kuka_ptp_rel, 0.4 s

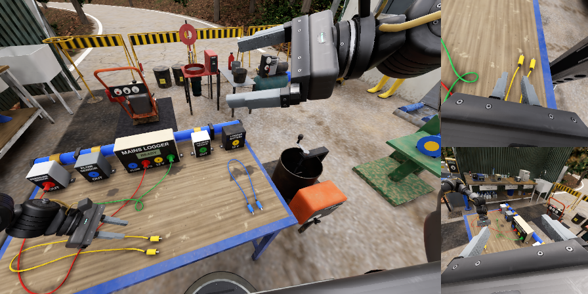R joints 102 45 -39 143 -63 1 -62, 390 -77 546, 41 87 -28, 87 -29 39, 110. L joints 66 77 -93 124 -40 14 -138, 346 288 80, 0 -70 -72, -100 0 0, 29. Torso joints 741. Base. Head -7 45. Camera 131 -10 639, 70 -9 -71, -13 -99 0

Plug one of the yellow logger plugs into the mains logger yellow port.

L: PTP_REL {A1 -1.36, A2 -3.98, A3 -0.18, A4 1.32, A5 -0.48, A6 -2.96, A7 -0.64}
